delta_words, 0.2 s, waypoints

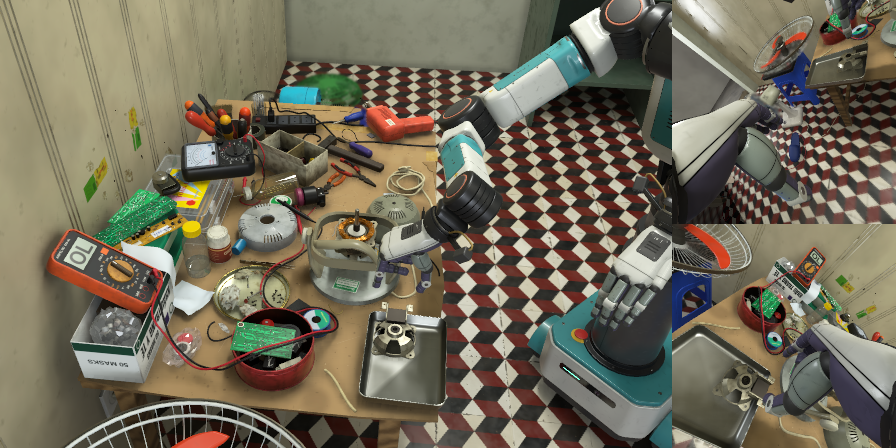R 116 841 831, 0 100 0, -99 0 15, 39, tips 15 9 123, 16 87 123, 5 39 93, -9 32 78, -18 32 70. L 469 788 746, 1 100 1, 78 -2 62, 93, tips 15 10 122, 21 -103 119, 4 -105 123, -13 -106 119, -28 -102 98. Camera 976, 0 64 76, 100 0 0

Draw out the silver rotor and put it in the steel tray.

R left 1 down 1 ccw 1 open 47t500482499i504516497m500552530r500499499l500499499 L left 1
